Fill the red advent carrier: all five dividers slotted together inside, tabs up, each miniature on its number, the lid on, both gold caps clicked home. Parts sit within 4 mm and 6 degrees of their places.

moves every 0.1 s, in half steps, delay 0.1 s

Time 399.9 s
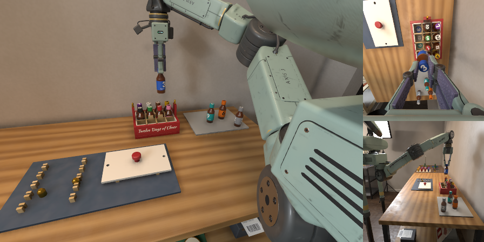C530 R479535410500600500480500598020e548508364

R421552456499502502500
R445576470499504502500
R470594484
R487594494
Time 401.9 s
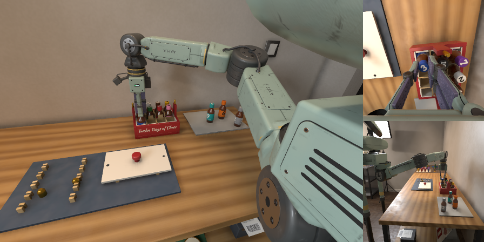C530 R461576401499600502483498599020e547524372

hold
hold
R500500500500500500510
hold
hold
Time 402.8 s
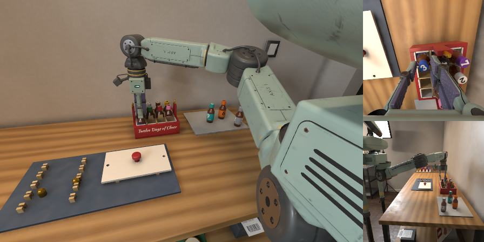C530 R461576401499600502483498599030e547524372

R554454510
R587480518
R606494521
R612502520
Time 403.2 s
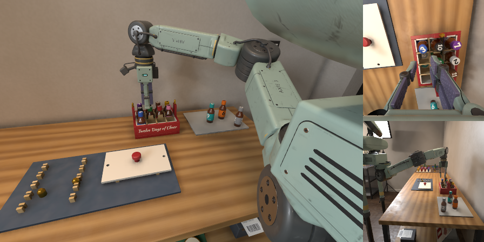C530 R471567403499600502483498599030e555520370

R607506520
R609506521498500499500
R609506521
R612504523
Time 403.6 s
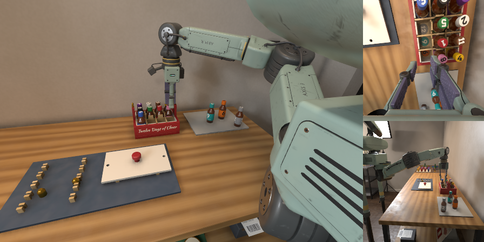C530 R494567407499600502483498599030e575520366

R611504522498500499500
R609506521
R611506522
R611504522
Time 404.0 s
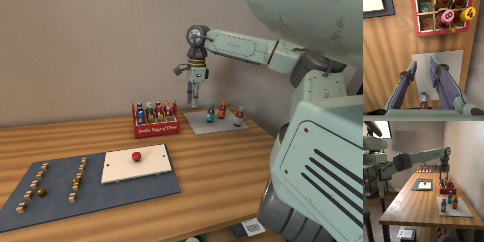C530 R518568412499600501483499599030e591523359

R611504522
R611506522498500499500
R606506521
R609506521
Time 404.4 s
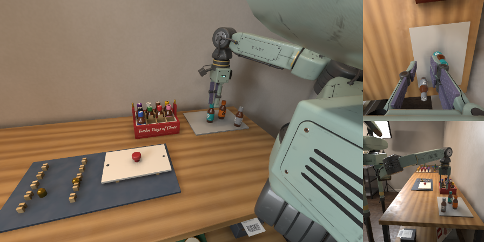C530 R541569416499600501483499599030e603526352

R609504521
R599504519
R585504517
R555504511
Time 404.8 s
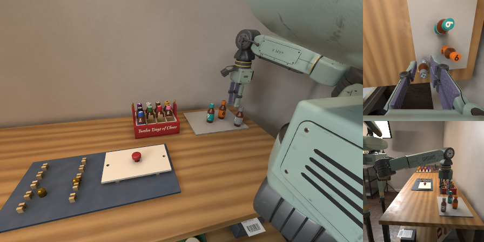C530 R564570421499600500483499599030e611528345

R523502506
R504500501
hold
hold
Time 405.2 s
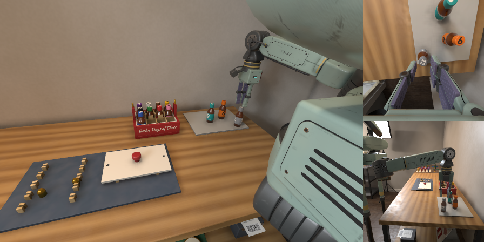C530 R571571422499600500483500599030e613529344

R500514500
R500528500
R500532500498500499500
R500528500
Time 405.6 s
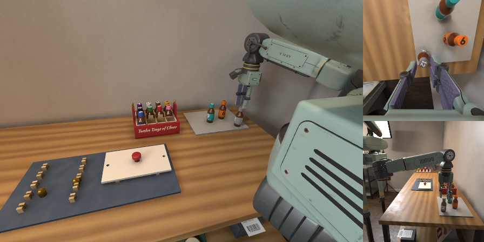C530 R571574422500600500483500599030e614530344

R498518499
hold
hold
R500500500500500500484
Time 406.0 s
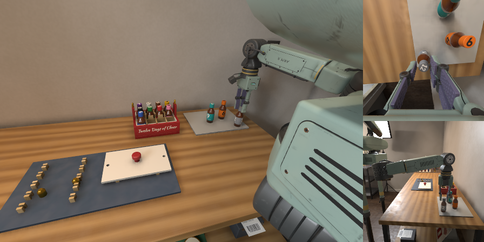C530 R571578422500600500483500599030e614532344

hold
hold
hold
hold
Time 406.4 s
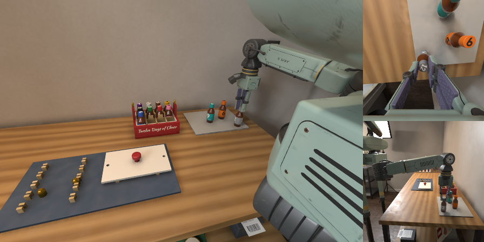C530 R571578422500600500483500599020e614532344

hold
R497496501
R482476498500500500490
R461454493
R430454486
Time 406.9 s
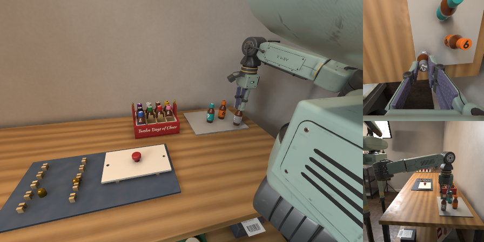C530 R569574422500600500483500599020e613531344

R407468483
R396478483e460472526
R396478483
R395478480
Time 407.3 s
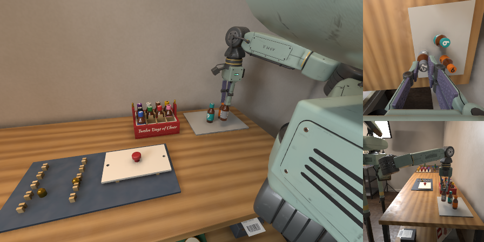C530 R552568419500600500483500599020e606525349

R397478481
R395478480
R397476481
R397476481
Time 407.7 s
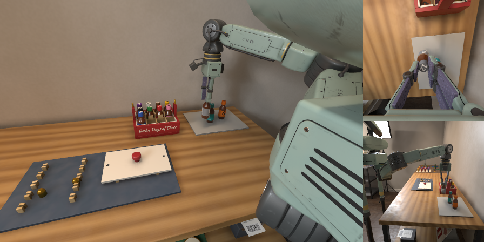C530 R527563414500600500483500599020e596521355

R396478483502500501500
R394478481
R397478481
R397480481
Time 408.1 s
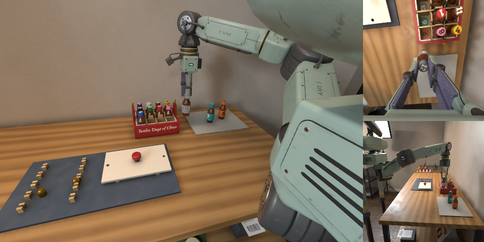C530 R505558410500600500483500599020e581517362

R395484480
R397496481
R397508481
R414514485
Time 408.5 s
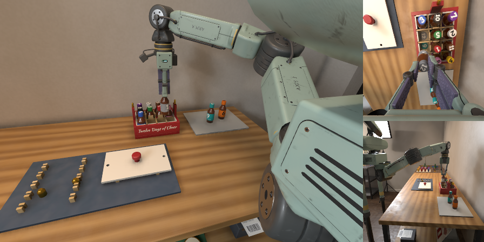C530 R483556406500600500483500599020e564515366

R433512488
R464506492
R489502498
hold
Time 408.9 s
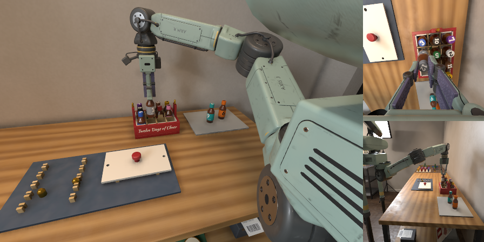C530 R471558403500600500483500599020e552516368

R502500501
R500502500
R501510498
R501520498
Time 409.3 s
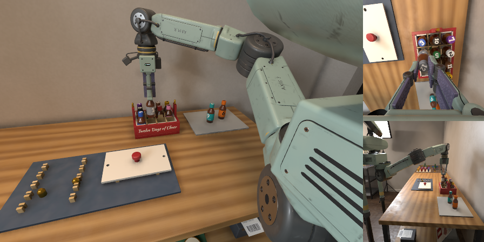C530 R471559403500600500483500599020e552516368

R501524498
R500524500
R500524500
R500526500
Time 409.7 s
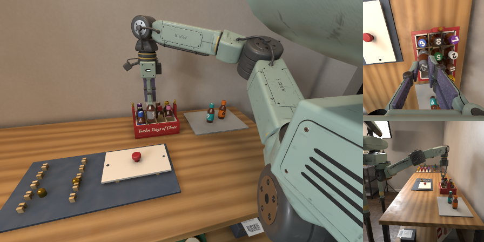C530 R471564403500600500483500599020e553518369

R500536500
R500544500
R500546500
R500542500
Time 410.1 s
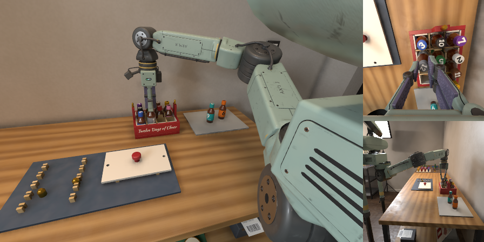C530 R471571403500600500483500599020e554521370

R500524500
R500508500
hold
hold
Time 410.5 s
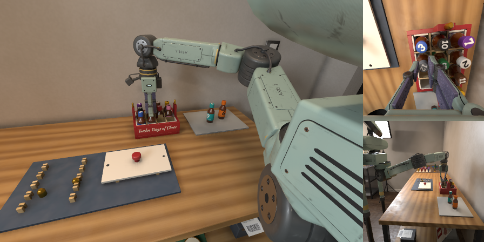C530 R471577403500600500483500599020e555524371

R500500500500500500510
hold
hold
hold
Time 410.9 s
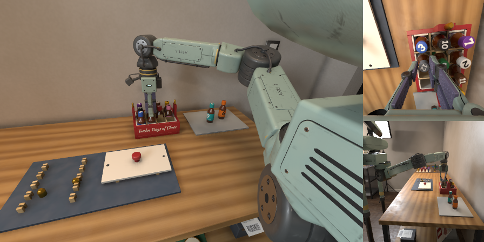C530 R471577403500600500483500599028e555524371

hold
hold
R500484500
R500454500
R520434506
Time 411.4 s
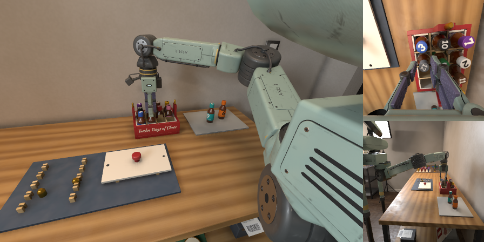C530 R471576403500600500483500599030e555523371

R550434519
R580448532
R593462537
R598482537
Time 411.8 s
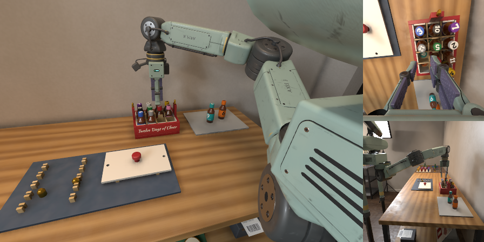C530 R480563407500600501483499599030e561518368

R600502539
R601516540
R600522539
R601524540
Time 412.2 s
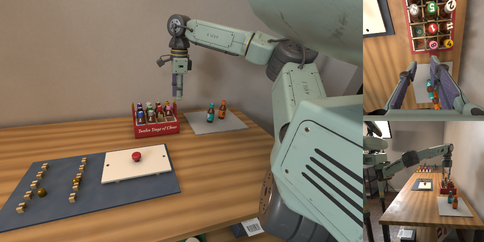C530 R501562415500600501483499599030e575519365

R598524537
R598524537
R598524537
R588522533
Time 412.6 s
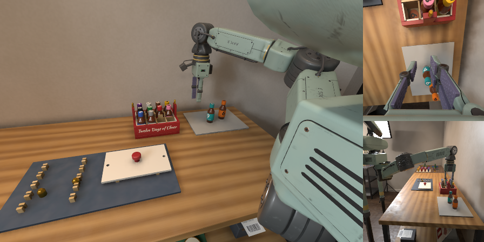C530 R523567423500600500483500599030e587523362

R576520530
R547512520
R519504508
R504500501
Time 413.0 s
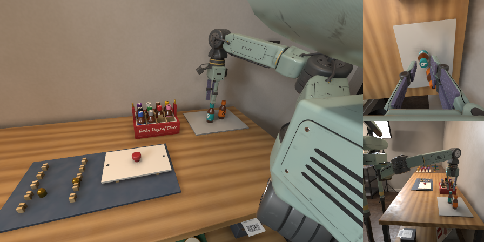C530 R538571429499600500483500599030e593526359

hold
hold
R500514500
R500528500
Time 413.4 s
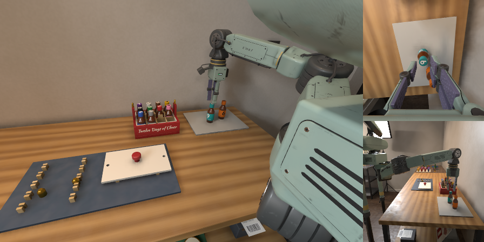C530 R539571430500600501483499599030e594526359

R500534500
R500528500
R498518499
hold
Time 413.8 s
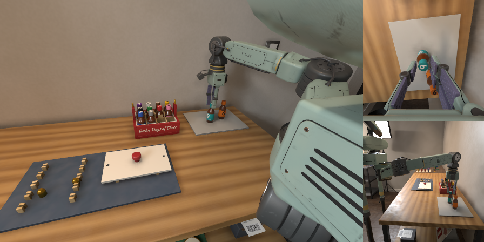C530 R539577429500600500483500599030e595529359

R500500500
hold
R500500500500500500484
R500500500
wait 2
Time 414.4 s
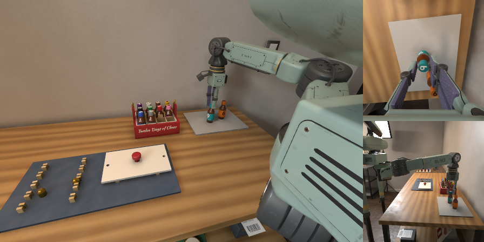C530 R539578429500600500483500599024e595529359

hold
hold
R498496499
R486472493500500500490
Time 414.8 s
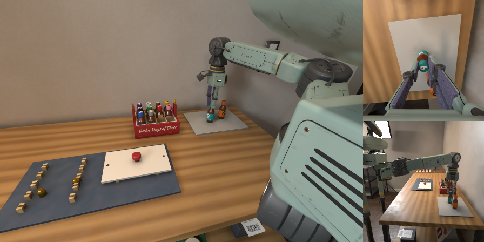C530 R539578429500600500483500599020e595529359

R470448484
R443444471
R423454460
R414460456e461466507
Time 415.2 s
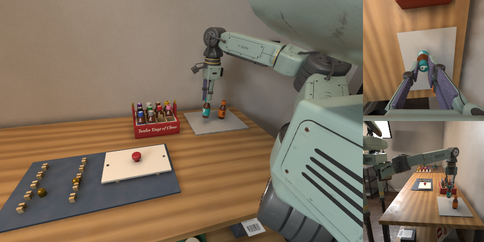C530 R530568425500600501483499599020e592525360

R412460455
R412460455
R411460454
R407466459
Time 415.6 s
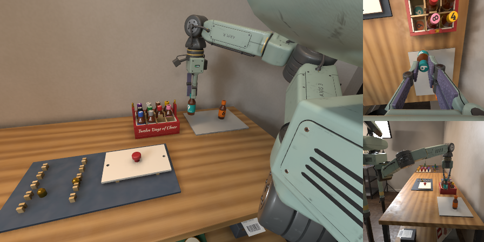C530 R511560415500600501483499599020e583518361

R404476464
R403488473
R401496479
R421510485
